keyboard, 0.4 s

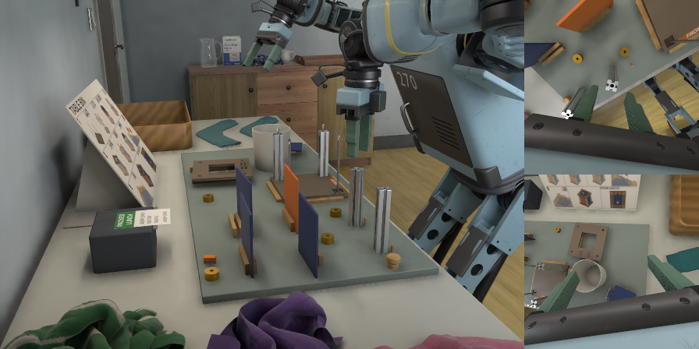R -16 158 1441, -49 83 -27, -47 0 88, 110. L 183 268 938, -1 100 0, 59 1 81, 43. Base. Camera 449, -1 32 95, 100 2 0

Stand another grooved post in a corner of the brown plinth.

L> f47 w1
